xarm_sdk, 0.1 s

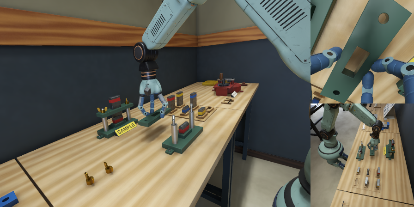R 474 -57 936, -4 0 -100, 100 6 -4, 38, tips 0 -41 146, 11 17 141, -10 17 141. Base. Camera 81 411 1160, 60 -75 -28, -79 -61 -9
arm.set_servo_cartesian([474.2, -57.4, 936.3, -177.6, -0.3, 93.5])
arm.set_gripper_position(226)
arm.move_thumb(0.0, -41.0, 146.3)
arm.move_index(11.3, 16.6, 140.8)
arm.move_middle(-10.3, 16.7, 140.7)
base.move(0.0, 0.0, 0.0)

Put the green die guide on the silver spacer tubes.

arm.set_servo_cartesian([436.2, -61.5, 972.4, -177.6, -0.3, 92.6])
arm.set_gripper_position(137)
arm.move_thumb(0.0, -10.4, 135.2)
arm.move_index(0.5, 0.5, 131.3)
arm.move_middle(-1.3, -0.4, 132.2)
base.move(0.0, 0.1, 0.0)
